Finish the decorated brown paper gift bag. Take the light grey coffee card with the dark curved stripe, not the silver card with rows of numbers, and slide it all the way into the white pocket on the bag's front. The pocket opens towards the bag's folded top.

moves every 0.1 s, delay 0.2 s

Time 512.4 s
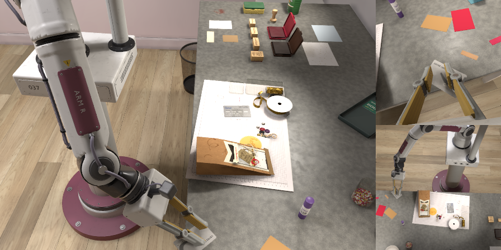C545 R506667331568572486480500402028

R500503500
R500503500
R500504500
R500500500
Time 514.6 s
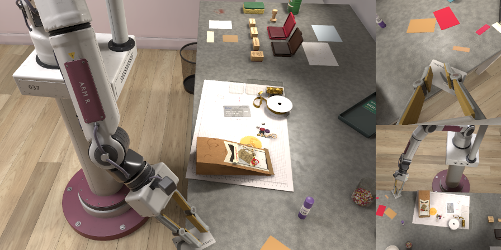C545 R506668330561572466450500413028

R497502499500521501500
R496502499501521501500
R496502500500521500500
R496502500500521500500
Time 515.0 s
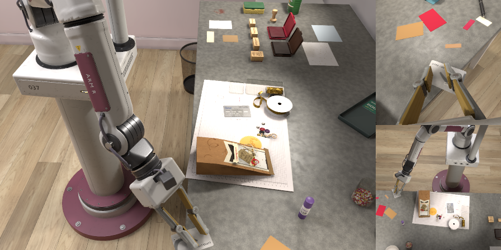C545 R505668330552572453433500426028

R497502500500518501500
R497502500501515501500
R498502500501510501500
hold
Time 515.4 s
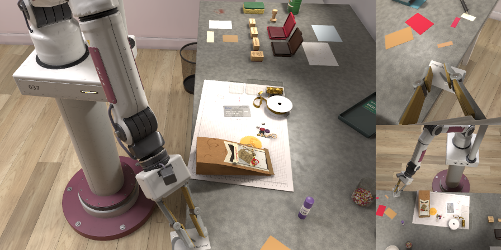C545 R504668330542572444420500440028

hold
hold
R500502500500501500500
hold
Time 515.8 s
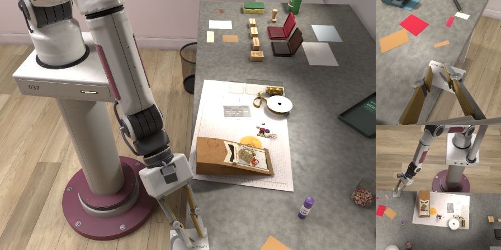C545 R504668330539572442417500444028

hold
hold
R500495500
R500488501500500500540
R502483502500499501540
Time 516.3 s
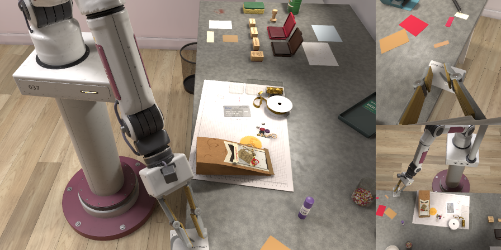C545 R504668330538572442417500445028

R506479505500497501540
R514475514502494503540
R523469523504491505540
R535464534507488507535
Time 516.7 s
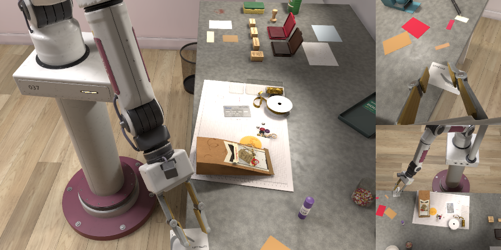C545 R505664331539572443417499444070

R544462542509487507500
R551466548512486508500
R553472552513486509500
R555481554513482512500
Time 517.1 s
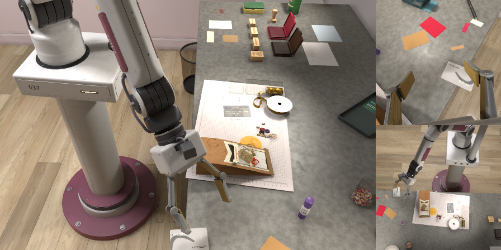C545 R515653340540578452424499434108

R558489557511477515500
R558500558509471517500
R558510558508466518500
R556520557507464518500
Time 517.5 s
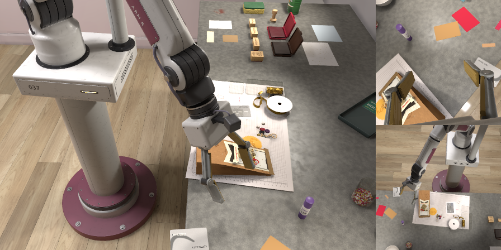C545 R534647358536589473441499419108

R554528555507463517500
R548533550506466515500
R540536543505471513500
R529532532504478509500
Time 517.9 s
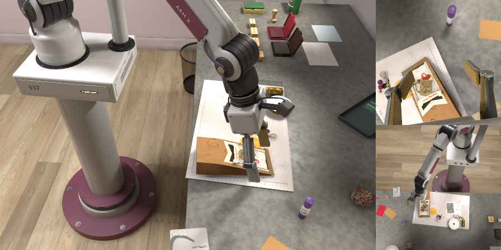C545 R549653373526596489471497404108

R520526522503485506500
R511516512
R505509506
hold
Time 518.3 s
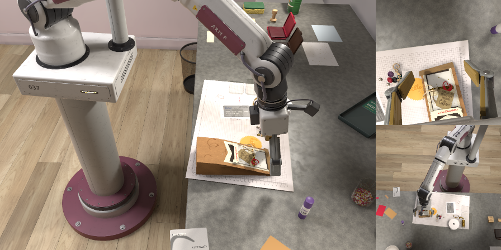C545 R558662383518598499495499400108

hold
hold
hold
R500502499
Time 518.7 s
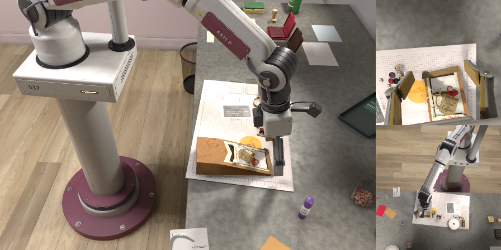C545 R559664384517598499497500400108

R501504499
R501508499
R501511499
R500511500
R500510500
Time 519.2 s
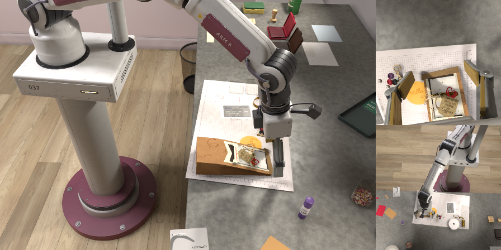C545 R559665383517598499497500400108

hold
R500504500
hold
R500501500500500500476
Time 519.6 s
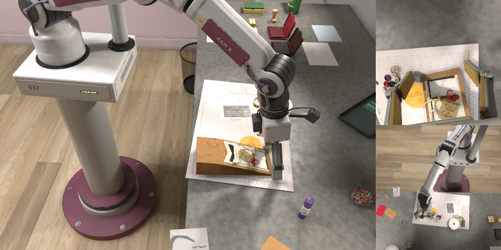C545 R559668383517598499497500400108

hold
hold
hold
hold
hold
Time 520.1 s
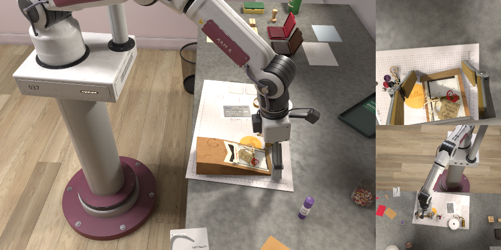C545 R559668383517598499497500400087

hold
hold
hold
hold
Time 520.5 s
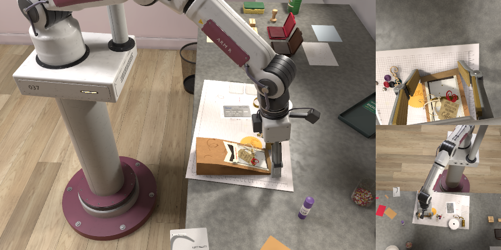C545 R559668383517598500497500400085

hold
hold
hold
R500498499
R500496499
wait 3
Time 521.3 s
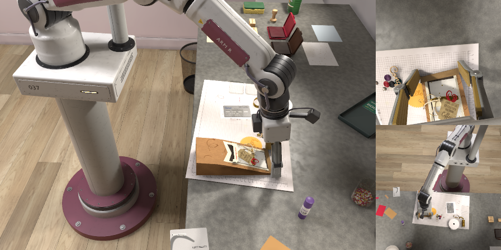C545 R559667383517598500497500400085

hold
R500501500
R500503500500500500506
R500504500
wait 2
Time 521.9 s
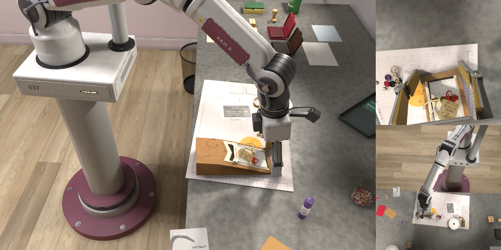C545 R559668383517598499497500400085

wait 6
R499500500500500500493
hold
hold
hold
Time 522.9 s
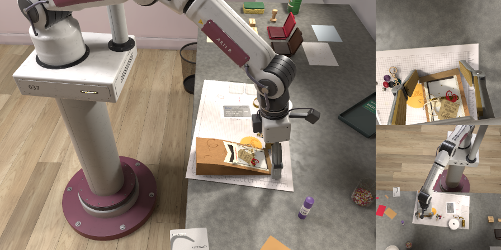C545 R559668383517598499497500400091

hold
hold
R500500500500500500497
hold
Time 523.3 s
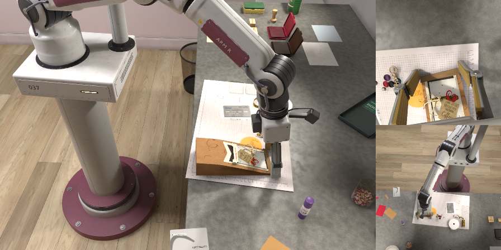C545 R559668383517598499497500400085

hold
hold
hold
hold
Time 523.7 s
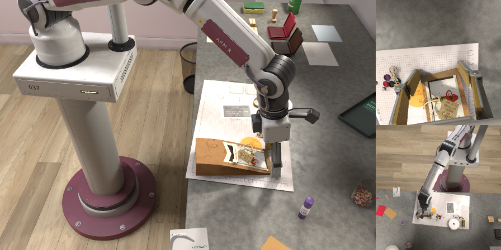C545 R559668383517598499497500400083

R500496500500500499500
R500491500500500497500
R499480499500503493500
R497472498500507490500
R495466496499514486500
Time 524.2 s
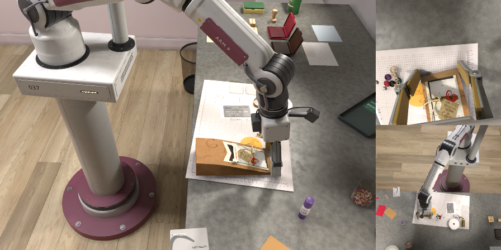C545 R559666383520598499496500400083

R493467494498520485500
R491469493497525484500
R490471493496527485500
R490471493495526485500
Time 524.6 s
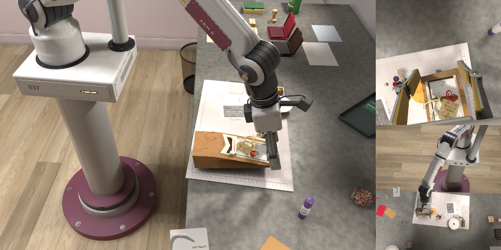C545 R558656382533594493479500402083

R491471494494525485500
R491467498492519482500
R490461501489513478500
R489456505487507475500
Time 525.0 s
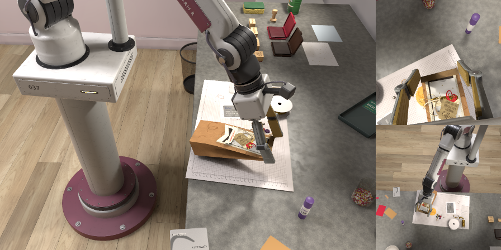C545 R555647380544587477454500411083

R488454506485503473500
R488456507484501472500
R487459507484500471500
R488463507484500471500
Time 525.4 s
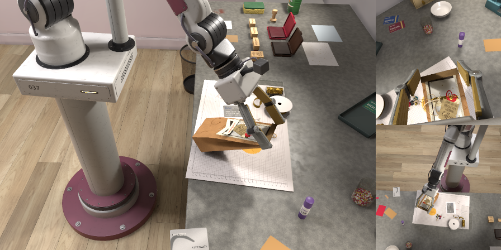C545 R551634381563568462449500414083

R488466507484499472500
R489471506484500473500
R489475505484500473500
R491481505484500473500
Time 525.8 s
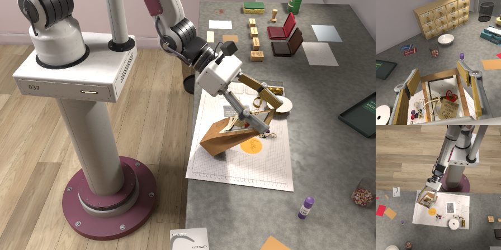C545 R548624384579539453449500414083

R492486504484500472500
R493493503484500473500
R494501502485500474500
R495507502487500478500
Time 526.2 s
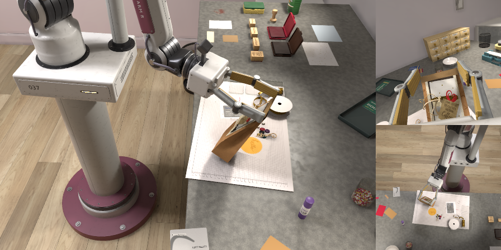C545 R545618385586505449449501414083

R497509501490500483500
R498507500493501489500
R499504500
hold
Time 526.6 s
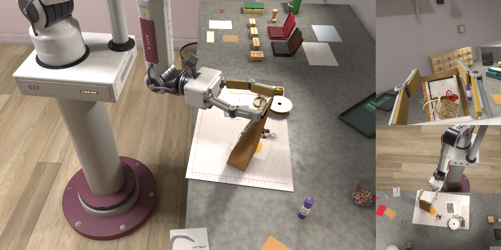C545 R544620386585486450449500414083

hold
hold
hold
hold
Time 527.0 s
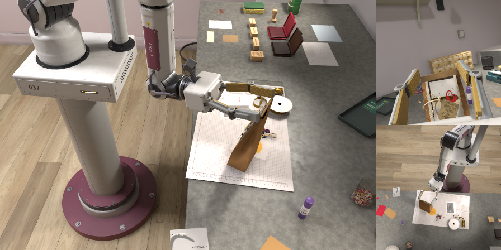C545 R544620386585483449449500414083

R496501502499500498500
R492501504498500496535
R492502505497500495500
hold
hold
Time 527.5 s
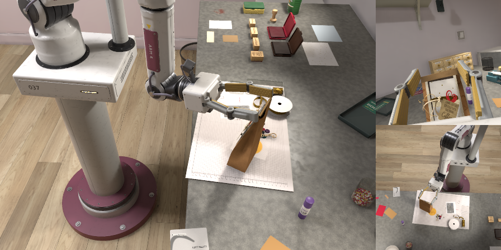C545 R542621387584480450449500414083

hold
hold
hold
hold
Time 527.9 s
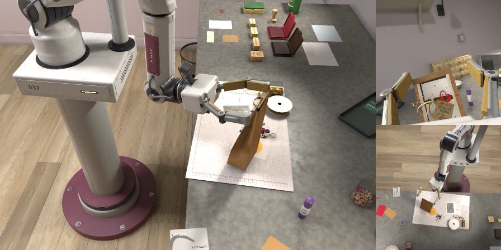C545 R541621387584478450449500414118

R499499500
R495499502
R488499506
R477496513
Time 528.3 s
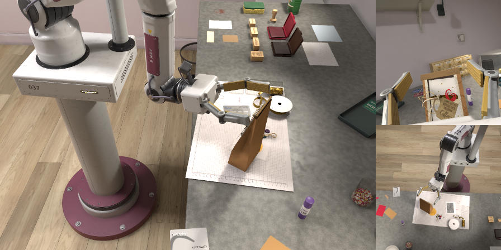C545 R541621387584478450449500414118

R468492518501500500460
R470491513503501502460
R478493502508503504460
R484496487516507506500
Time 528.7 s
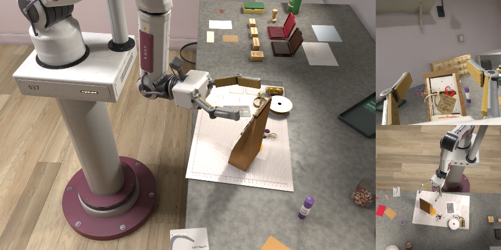C545 R532619392584479449448501414118

R484500475524511508500
R481504467532515508460
R478508463537519507480
R476511461541522503500
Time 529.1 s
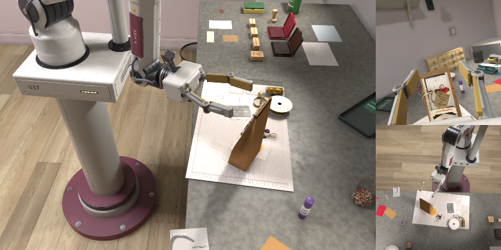C545 R528619385579498438439517422078

R475514460543525500500
R475517461544527496500
R476519461544528493500
R477521464544529490500
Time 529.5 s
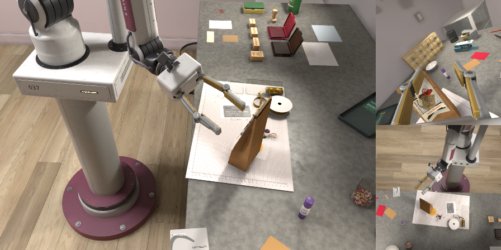C545 R521623374564524427425542449067

R478522465543529488500
R478523466542530486500
R478524467541530485500
R477528466542529486500
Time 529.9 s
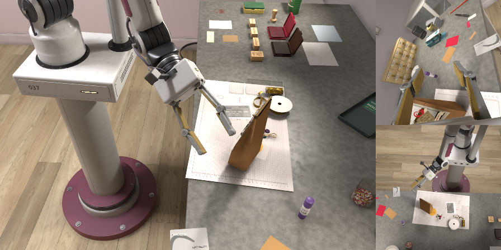C545 R514629363546551427424565497067

R476531463543527487500
R479529467537520490500
R483523474528513493500
R488517482519506496500
